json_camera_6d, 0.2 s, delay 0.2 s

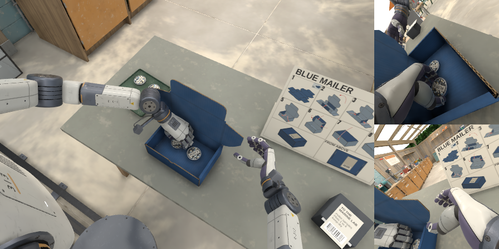R 192 78 815, -68 -34 65, 68 -63 37, 60, tips 15 9 124, 21 84 125, 4 84 125, -13 85 121, -27 87 109. L -35 68 961, 6 45 89, -84 -47 29, 48, tips 15 -15 124, 21 -79 125, 4 -76 125, -12 -71 122, -28 -73 109. Base. Camera 1656, -1 -52 -86
{"right": {"position": [0.192, 0.078, 0.815], "rotation": [-0.282, -0.695, -0.662, 0.678, -0.632, 0.374], "gripper": 0.060, "thumb": [0.015, 0.009, 0.124], "index": [0.021, 0.084, 0.125], "middle": [0.004, 0.084, 0.125], "ring": [-0.013, 0.085, 0.121], "little": [-0.027, 0.087, 0.109]}, "left": {"position": [-0.035, 0.068, 0.961], "rotation": [-0.545, 0.761, -0.352, -0.836, -0.465, 0.290], "gripper": 0.048, "thumb": [0.015, -0.015, 0.124], "index": [0.021, -0.079, 0.125], "middle": [0.004, -0.076, 0.125], "ring": [-0.012, -0.071, 0.122], "little": [-0.028, -0.073, 0.109]}, "base": [0.000, 0.000, 0.000]}

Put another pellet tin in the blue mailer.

{"right": {"position": [0.192, 0.078, 0.816], "rotation": [-0.282, -0.695, -0.661, 0.678, -0.632, 0.375], "gripper": 0.060, "thumb": [0.016, 0.010, 0.124], "index": [0.021, 0.084, 0.125], "middle": [0.004, 0.085, 0.125], "ring": [-0.013, 0.085, 0.121], "little": [-0.028, 0.087, 0.109]}, "left": {"position": [-0.036, 0.069, 0.962], "rotation": [-0.546, 0.761, -0.352, -0.836, -0.469, 0.283], "gripper": 0.056, "thumb": [0.015, -0.010, 0.124], "index": [0.021, -0.084, 0.125], "middle": [0.004, -0.082, 0.126], "ring": [-0.012, -0.077, 0.122], "little": [-0.028, -0.079, 0.109]}, "base": [0.000, 0.000, 0.000]}
